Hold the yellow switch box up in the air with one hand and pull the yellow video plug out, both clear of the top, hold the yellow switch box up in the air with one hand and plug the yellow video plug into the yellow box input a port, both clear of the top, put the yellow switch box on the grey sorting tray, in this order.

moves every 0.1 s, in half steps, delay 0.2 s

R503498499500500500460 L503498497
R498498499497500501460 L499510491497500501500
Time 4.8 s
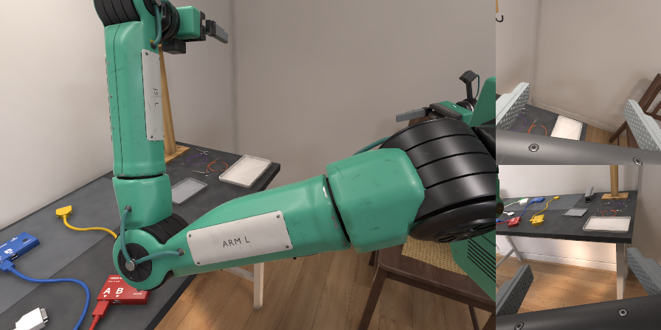C528 R603566429404527504505501600110e704622390 L471511419530527591595493471110e462581333

R492500499495502502460 L494530482492498503500
R486502498493504501460 L487554473485496505500
R481502499488504502468 L480572464479494504500
R475502498485504505500 L479584457476494505500
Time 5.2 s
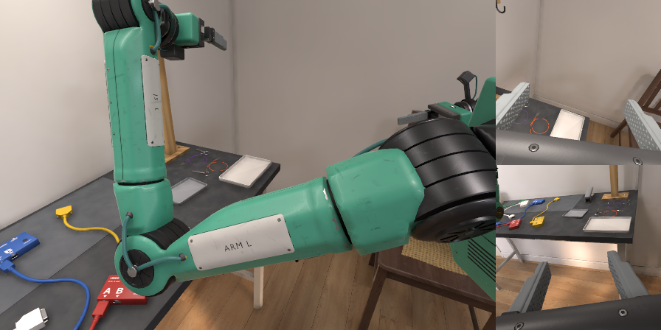C528 R600566429404526505506506600036e702622390 L469520415527535589596493473110e464585331

R470504498483506504500 L480588455475494507500
R470506500481506503500 L477590456475494507500e515530448
R470506500482506506500 L478590454474494506500e512520429
R468506500482506506500 L478590454474492506500e510510418
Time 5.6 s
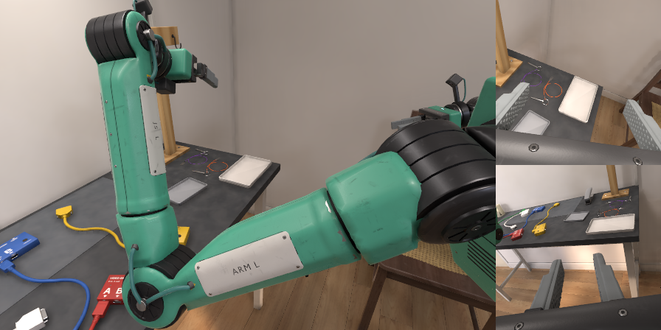C528 R594567429403525505510518598034e696624390 L464538407522550584597492479110e467593322

R468506500481506503500 L478588454474492506500e510504413
R467506501481508503500 L476590453474494506500e514506424
R467506501481508505500 L477590451474494506500e517502429
R468506500481506505500 L477588451474494506500e518500430
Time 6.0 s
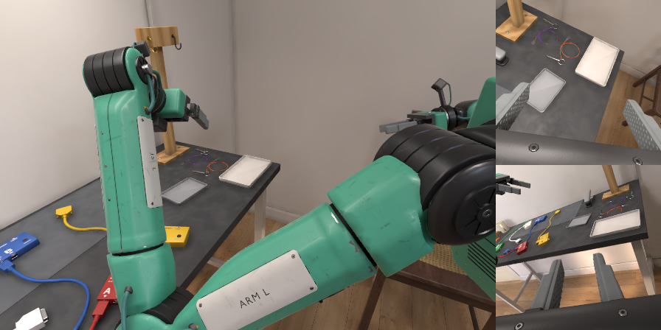C528 R586569430403522507514532594034e689626388 L458559397515567573599493486110e471596304

R468504500481506505500 L477588451474494506500e520500437
R468504500481506503500 L478588454475494507500e517492433
R470506500483506504500 L476588453475494507500e518494440
R474504500485506505500 L477586451475492507500e521500455
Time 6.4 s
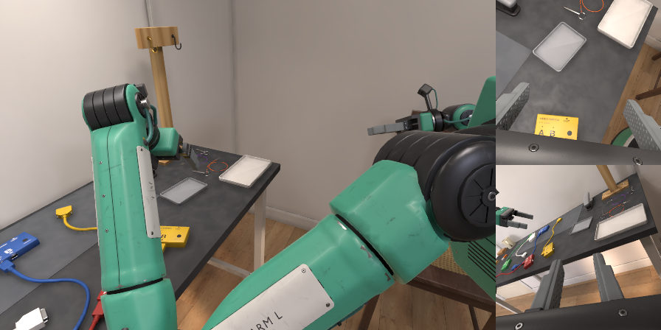C528 R578571430402520508517548586034e680628386 L452582385508582557600496492110e475596289

R478504500486506503500 L480580455476492505500
R483502499488504502500 L484568461479494504500
R487500499493502501500 L488548471485496505500
R494500500 L494526484492498503500
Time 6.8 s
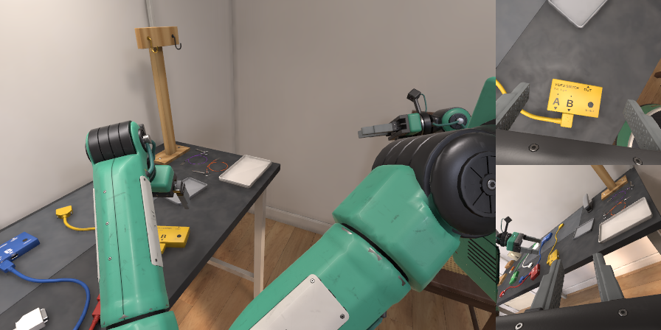C528 R573571430402519510519555581034e675630384 L448597377503589545600499497110e479596280

R499500497499500502500 L499508493
hold
R503498499
hold
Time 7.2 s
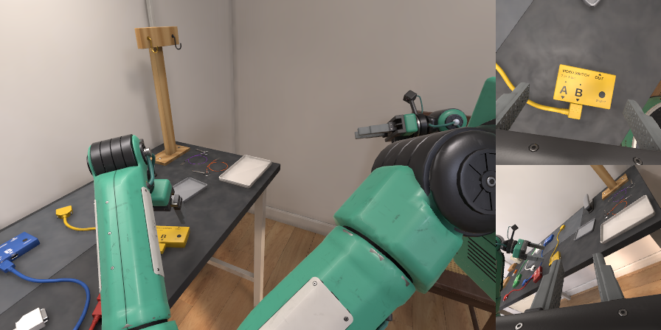C528 R572572430402518510518557580034e674630383 L446601375501591541600500498110e480596279

hold
hold
R505496498 L503496497
L505494498
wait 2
L501500498
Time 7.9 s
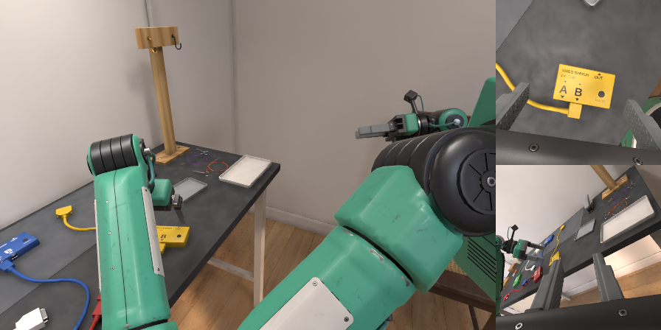C528 R572571430402518510519557580034e674630384 L447601375501591542600500497110e480596279

L505512498
L509526499498502499500
L511538500498504499500
L513546501
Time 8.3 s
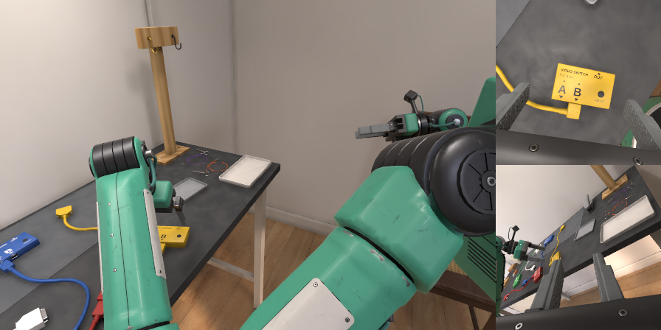C528 R572571430402518510519557580034e674630384 L448605375502591541600500496110e481597278

L511548505499502502500
L506544511
L504534512
L502522510
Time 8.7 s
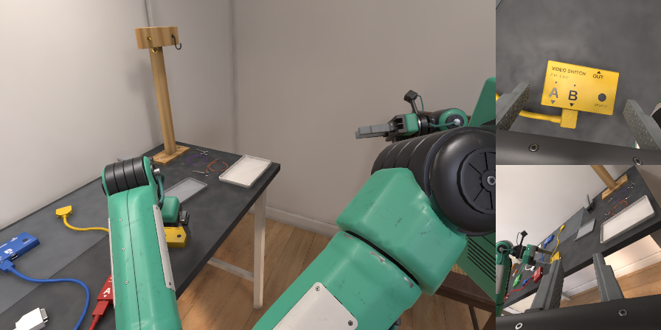C528 R572571430402518510519557580034e674630384 L449616377502592540600500495110e484600277

L503510503
hold
hold
L503498499500500500460
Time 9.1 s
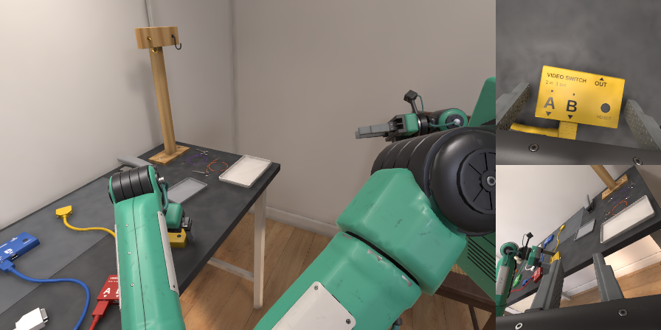C528 R572571430402518510519557580034e674630384 L449618378502592540600500495110e485600277

L503498499500500500460
L500496500500500500460
L501496498502500501490
L503496499502500501490
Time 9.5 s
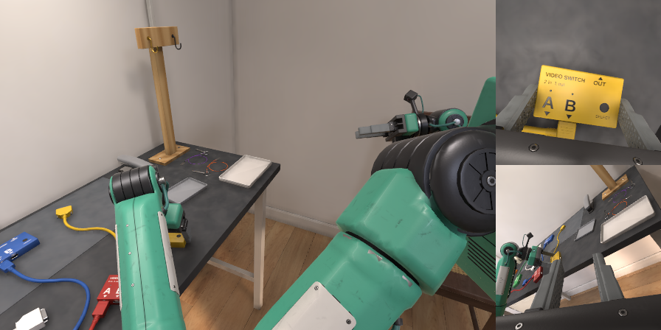C528 R572572430402518510519557580034e674630384 L449618378502592540600500495089e485600277

L503496499500500500490
hold
hold
hold
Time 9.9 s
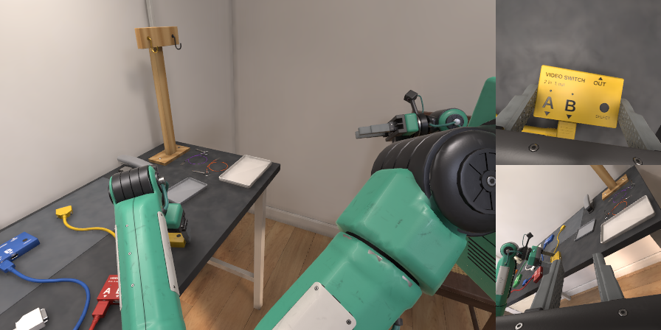C528 R572571430402518510519557580034e674630384 L449618378502592540600500495089e485600277

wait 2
Re512494512
R502496496e545482534
Re568470550
Re574462552
Re572456551
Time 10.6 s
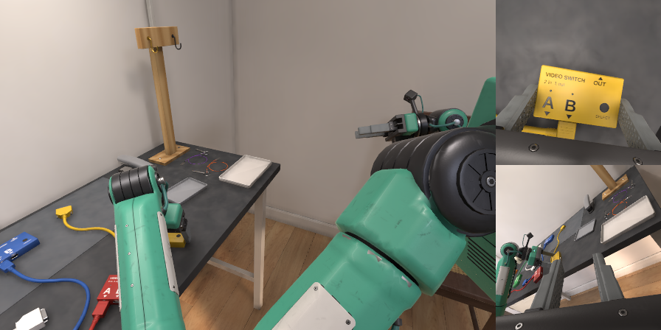C528 R572571430402518510519557580034e682626390 L449618378502592540600500495089e485601277

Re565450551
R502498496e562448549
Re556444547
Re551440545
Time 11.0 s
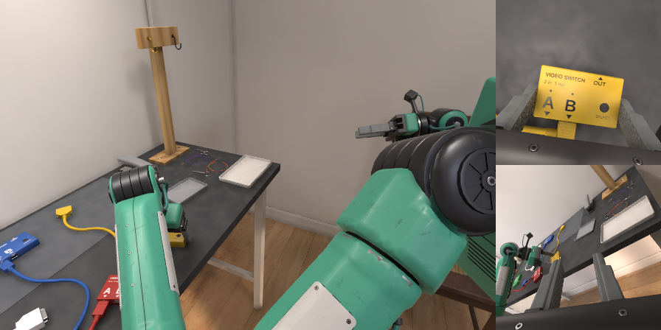C528 R572571430402519510519557580034e697616401 L449618378502592540600500495089e485601277

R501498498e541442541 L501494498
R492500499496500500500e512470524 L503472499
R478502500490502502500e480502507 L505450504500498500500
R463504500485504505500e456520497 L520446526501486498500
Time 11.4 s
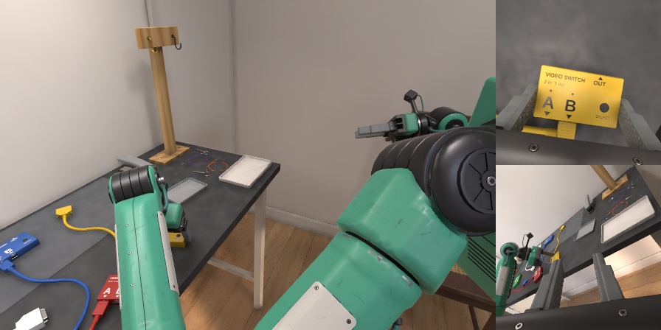C528 R572572430402519510519557580034e705605409 L449617378502592540600500495089e484600277

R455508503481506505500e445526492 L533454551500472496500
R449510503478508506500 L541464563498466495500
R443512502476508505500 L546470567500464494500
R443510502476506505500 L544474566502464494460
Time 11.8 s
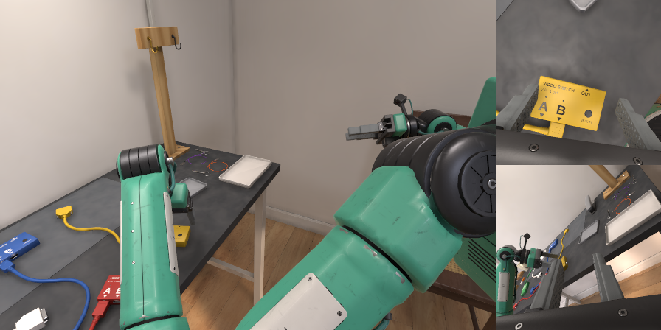C528 R563573431402517512520568571034e694611407 L454607386498592540599498510084e477596285

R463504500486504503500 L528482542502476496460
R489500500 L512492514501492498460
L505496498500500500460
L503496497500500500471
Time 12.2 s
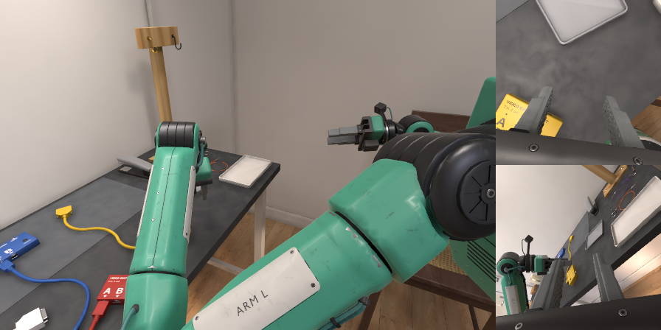C528 R552575431402516513520577560034e683615405 L461603398492592539595495531038e472593293

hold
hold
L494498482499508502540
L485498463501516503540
